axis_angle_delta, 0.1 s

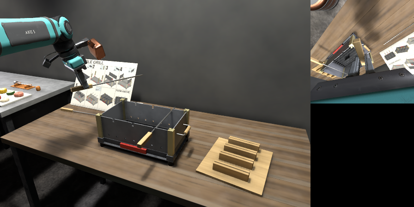R 554 297 273, 29 -5 -95, 20 98 1, 15. Base. Camera 117 -477 546, 68 62 -39, 66 -75 -2

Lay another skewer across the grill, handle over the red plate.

position: 0.1 -6.1 -1.3; rotation: -0.05 -0.03 1.00 8.5; gripper: 0.0
base: 0.0 0.0 0.0
